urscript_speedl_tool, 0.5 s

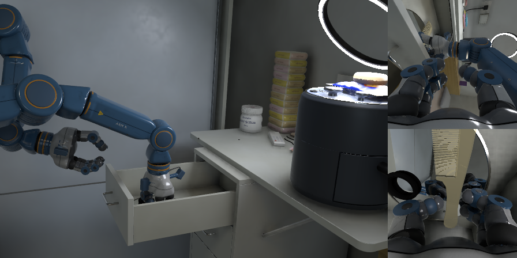R -82 488 974, -3 100 4, 61 6 -79, 26, tips 0 -25 108, 15 24 110, -15 24 110. L -238 329 961, 97 21 11, 21 -98 2, 20, tips 0 22 116, 15 -21 117, -15 -20 117. Camera 516, 1 25 97, 100 -5 0

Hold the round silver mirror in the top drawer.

speedl(in_tool([0.001, 0.001, 0.011, 0.00, 0.00, 0.00]), a=5) # right
rq_move(197) # right
set_thumb([0.000, 0.000, 0.000]) # right
set_index([0.000, 0.000, 0.000]) # right
set_middle([0.000, 0.000, 0.000]) # right
speedl(in_tool([0.000, 0.000, 0.000, 0.00, 0.00, 0.00]), a=5) # left
rq_move(210) # left
set_thumb([0.000, 0.000, 0.000]) # left
set_index([0.000, 0.000, 0.000]) # left
set_middle([0.000, 0.000, 0.000]) # left
